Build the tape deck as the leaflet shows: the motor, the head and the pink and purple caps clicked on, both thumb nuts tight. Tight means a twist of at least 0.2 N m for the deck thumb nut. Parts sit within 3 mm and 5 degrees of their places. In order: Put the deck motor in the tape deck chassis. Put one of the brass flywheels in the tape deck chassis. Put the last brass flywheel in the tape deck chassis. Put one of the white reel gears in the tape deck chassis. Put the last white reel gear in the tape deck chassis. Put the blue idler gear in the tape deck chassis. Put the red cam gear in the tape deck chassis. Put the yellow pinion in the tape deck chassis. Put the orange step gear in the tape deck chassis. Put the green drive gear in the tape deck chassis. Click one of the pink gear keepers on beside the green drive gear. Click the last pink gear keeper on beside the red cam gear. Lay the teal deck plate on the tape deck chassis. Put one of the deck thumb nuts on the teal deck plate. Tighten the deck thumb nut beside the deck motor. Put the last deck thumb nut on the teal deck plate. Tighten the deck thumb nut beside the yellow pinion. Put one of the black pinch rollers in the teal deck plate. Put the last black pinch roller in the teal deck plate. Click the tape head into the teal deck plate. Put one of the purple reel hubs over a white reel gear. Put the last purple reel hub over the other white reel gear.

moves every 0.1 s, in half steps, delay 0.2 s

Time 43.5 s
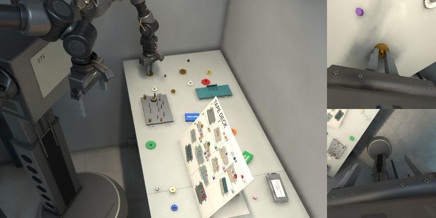C546 R442668423500600500460500408110e386576391 L476801617500600500424500435011e457672626

hold
L500476500
L500452496
L500436471
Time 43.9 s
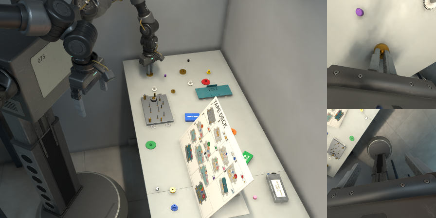C546 R442668424500600500460500408110e386576391 L476799617500600500424500435011e456671627

L500434440
L501454410
L504482391
L504496380
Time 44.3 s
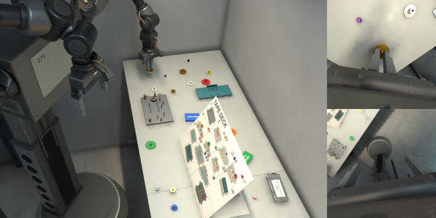C546 R442668424500600500460500408110e386576391 L476788609501600500424500435011e450666630

L504498380500498500500
L502498381
L500498380
L502496381
